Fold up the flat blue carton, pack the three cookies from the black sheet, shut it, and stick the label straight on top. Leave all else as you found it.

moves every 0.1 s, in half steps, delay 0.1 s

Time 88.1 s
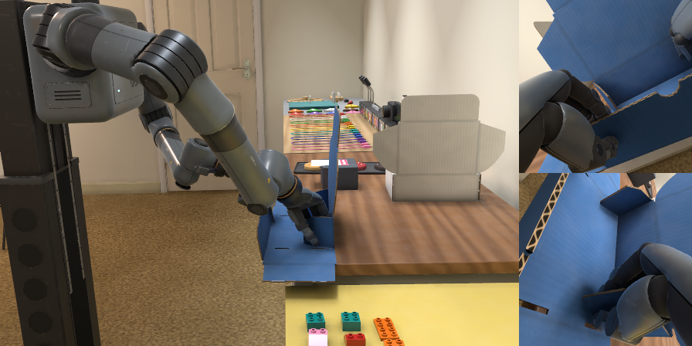C514 R527612533536592484543498590000t516536623i524550623m506551623r487552619e464509463 L501601581544589488410544493007t517463621i525440623m506438623r486440621e417555664

L504506499498508502500t500499500i500502500m500502500r500503500
L506504499
L508502500504498501500
L508502500506494501500i500502499m500501500r500501500
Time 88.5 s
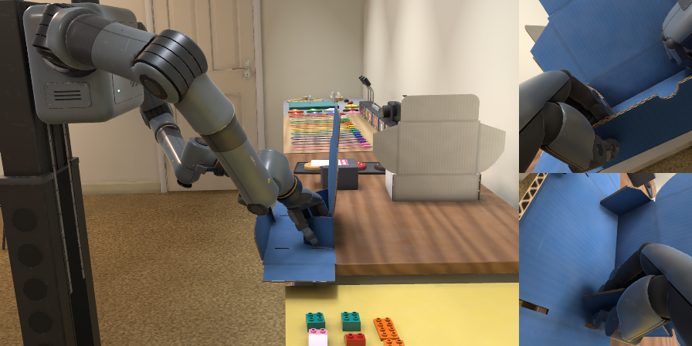C514 R527612533536592484543498590000t516536623i524550623m506551623r487552619e465509463 L500602581543589484410543498009t516465622i525440624m506439624r487443621e417553667

L510502502508492500500r500501500
R499536494 L509500504510490500500t500499500i500501500
L511498504512490500500i500500501r500499500
L509498504512490500500t500501500i500499500m500498500
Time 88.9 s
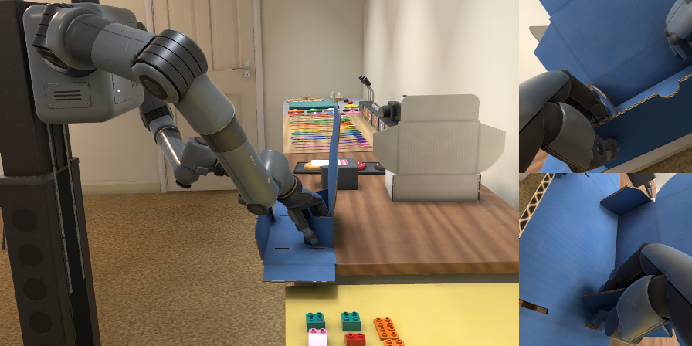C514 R527612533536592484543498590000t516536623i524550622m506551623r487552619e465509464 L501601582544590492410544495009t517466623i525440624m506440624r487444621e418556663

L509496504510490500500i500498500m500497500r500497500
L505488505509492498500t500498499i500501499m500499500r500499500
L501476506507496493500t500499499i500501500
L495468507506500489500t500502499i500497500m500496500r500496500e497490514
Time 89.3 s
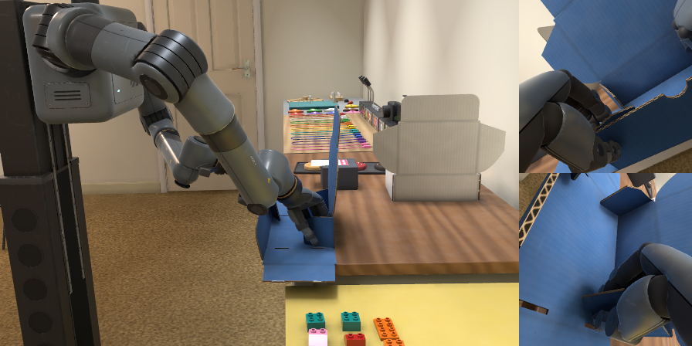C514 R527612533536592484543498590000t516536623i524550622m506551623r487552619e465509464 L501598583546589502411546493014t516468623i525438624m506438624r486442621e417557661

L491466513502502488500t500510500i501489500m500490501r499488500e495482524
L490472520500502488500t500505501i501493500m500496501r499491500
L491486533500502488500t500508501i501492500m500493501r499491500
L492500541500500488500t500504500i500497500m500497500r500495500
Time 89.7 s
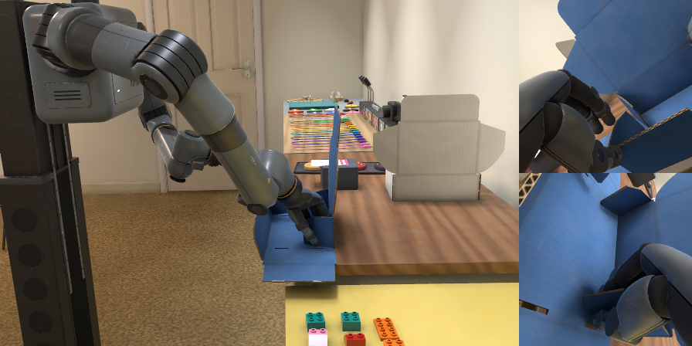C514 R527612533536592484543498590000t516536623i524550622m506551623r487552619e465509464 L499591587553585503415553495027t516475623i526431624m506431624r486433621e416554665

L493510545500498488500t500508500i501493500m500491500r499491500
R498536491 L493514547502498488500t500502500i500499500m500498500r500497500
L494516550502498490500t500506500i501494500m500494500r499494500
L494518548500496490500t501503500i500497500m500497500r500497500
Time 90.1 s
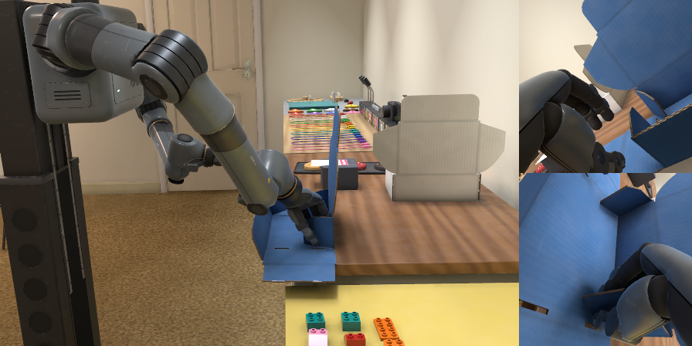C514 R527612533536592484543498590000t516536623i524550622m506551623r487552619e465509463 L496592598562579504422562495039t516481623i526425624m506425625r485425621e411546674

L495522544500496488500t501509500i501492500m500492500r499492500
L496528542503496486500t500503500i500498500m500498500r500498500e498486512
L496534538503496486500t500507500i501494500m500494500r499494500
L499540535503496486500t500503500i500498500m500497500r500498500
